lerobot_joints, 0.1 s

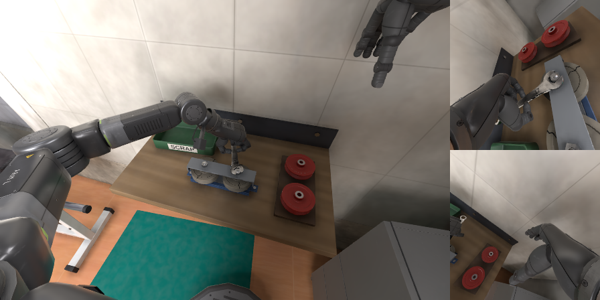R joints 116 37 -74 99 -99 100 -120, 472 -160 1264, 0 0 -100, 100 0 0, 96, tips 15 -12 123, 21 106 124, 4 106 125, -13 107 122, -28 104 102. L joints 69 42 -74 95 86 -51 -28, 511 82 936, 13 -3 -99, -31 95 -7, 6, tips 19 -31 107, 18 -59 108, 7 -45 63, -10 -42 55, -22 -42 51. Torso joints 322. Base. Head 14 46. Camera 81 -2 1415, 66 18 -73, 24 -97 -2
{"right_j1.pos": 115.7, "right_j2.pos": 36.5, "right_j3.pos": -73.8, "right_j4.pos": 99.1, "right_j5.pos": -99.2, "right_j6.pos": 100.5, "right_j7.pos": -120.2, "right_grip.pos": 100, "right_thumb_x.pos": 14.9, "right_thumb_y.pos": -12.0, "right_thumb_z.pos": 123.1, "right_index_x.pos": 21.1, "right_index_y.pos": 105.7, "right_index_z.pos": 124.2, "right_middle_x.pos": 3.9, "right_middle_y.pos": 106.3, "right_middle_z.pos": 125.3, "right_ring_x.pos": -12.5, "right_ring_y.pos": 106.7, "right_ring_z.pos": 121.6, "right_little_x.pos": -28.2, "right_little_y.pos": 104.4, "right_little_z.pos": 102.2, "left_j1.pos": 69.4, "left_j2.pos": 42.1, "left_j3.pos": -74.0, "left_j4.pos": 94.7, "left_j5.pos": 86.2, "left_j6.pos": -51.3, "left_j7.pos": -27.6, "left_grip.pos": 6, "left_thumb_x.pos": 18.5, "left_thumb_y.pos": -31.3, "left_thumb_z.pos": 107.1, "left_index_x.pos": 18.2, "left_index_y.pos": -59.4, "left_index_z.pos": 107.5, "left_middle_x.pos": 6.5, "left_middle_y.pos": -44.8, "left_middle_z.pos": 62.7, "left_ring_x.pos": -9.8, "left_ring_y.pos": -42.5, "left_ring_z.pos": 55.5, "left_little_x.pos": -22.1, "left_little_y.pos": -42.3, "left_little_z.pos": 50.6, "t1.pos": 321.8, "forward.pos": 0.0, "left.pos": 0.0, "turn_left.pos": 0.0, "pan.pos": 14.0, "tilt.pos": 45.9}

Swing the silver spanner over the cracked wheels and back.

{"right_j1.pos": 115.7, "right_j2.pos": 36.5, "right_j3.pos": -73.8, "right_j4.pos": 99.0, "right_j5.pos": -99.2, "right_j6.pos": 100.5, "right_j7.pos": -120.2, "right_grip.pos": 100, "right_thumb_x.pos": 14.9, "right_thumb_y.pos": -12.0, "right_thumb_z.pos": 123.1, "right_index_x.pos": 21.1, "right_index_y.pos": 105.6, "right_index_z.pos": 124.2, "right_middle_x.pos": 3.9, "right_middle_y.pos": 106.3, "right_middle_z.pos": 125.3, "right_ring_x.pos": -12.6, "right_ring_y.pos": 106.7, "right_ring_z.pos": 121.6, "right_little_x.pos": -28.2, "right_little_y.pos": 104.3, "right_little_z.pos": 102.2, "left_j1.pos": 69.5, "left_j2.pos": 42.1, "left_j3.pos": -73.8, "left_j4.pos": 94.1, "left_j5.pos": 86.7, "left_j6.pos": -51.5, "left_j7.pos": -28.3, "left_grip.pos": 0, "left_thumb_x.pos": 18.4, "left_thumb_y.pos": -35.9, "left_thumb_z.pos": 105.3, "left_index_x.pos": 19.2, "left_index_y.pos": -52.8, "left_index_z.pos": 103.9, "left_middle_x.pos": 6.6, "left_middle_y.pos": -44.3, "left_middle_z.pos": 63.3, "left_ring_x.pos": -9.9, "left_ring_y.pos": -42.2, "left_ring_z.pos": 56.0, "left_little_x.pos": -21.6, "left_little_y.pos": -41.9, "left_little_z.pos": 51.0, "t1.pos": 321.8, "forward.pos": 0.0, "left.pos": 0.2, "turn_left.pos": 0.0, "pan.pos": 14.0, "tilt.pos": 45.9}
